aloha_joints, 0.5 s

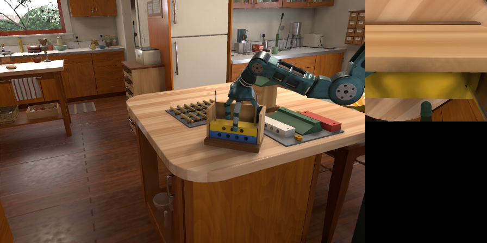R joints 45 21 92 -19 -77 -150, 390 -357 999, 3 0 -100, -24 97 0, 110, tips 0 -62 153, 54 31 153, -56 33 153. Torso joints 834. Base. Camera 938 431 1377, -34 -87 -37, -92 38 -3
[0.789, 0.358, 1.606, -0.330, -1.342, -2.619, 0.74, 0.000, -0.062, 0.153, 0.054, 0.031, 0.153, -0.056, 0.033, 0.153, 0.834, 0.000, 0.000, 0.000]

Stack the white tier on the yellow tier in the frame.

[0.789, 0.373, 1.650, -0.326, -1.398, -2.638, 0.74, 0.000, -0.063, 0.153, 0.055, 0.031, 0.152, -0.054, 0.031, 0.153, 0.834, 0.000, 0.000, 0.000]
